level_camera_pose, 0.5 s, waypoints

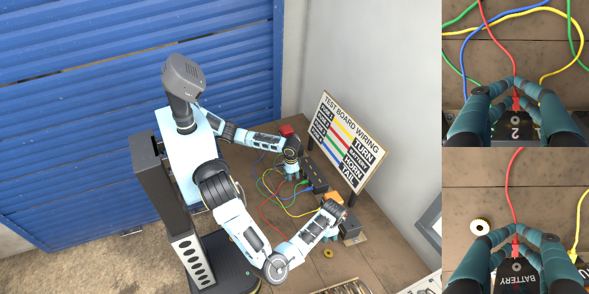R 275 1078 503, 1 100 8, -25 -8 97, 0, tips 18 -4 131, 19 6 131, -19 11 131, -19 -11 130. L 195 1078 809, 2 100 1, -25 0 97, 0, tips 19 3 131, 19 -7 131, -19 -10 130, -19 13 131. Base. Camera 1922, -10 71 70, 99 14 0
R569769376501600508475492597000t500500500i500500500m500500500r500500500 L549769452502600501475500597000t500500500i500500500m500500500r500500500 B500500500

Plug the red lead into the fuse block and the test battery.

R569770376500600508475492596000t500526482i500464473m500464474r500535476 L549770452502600500475500597000t500474482i500537472m500535476r500465476
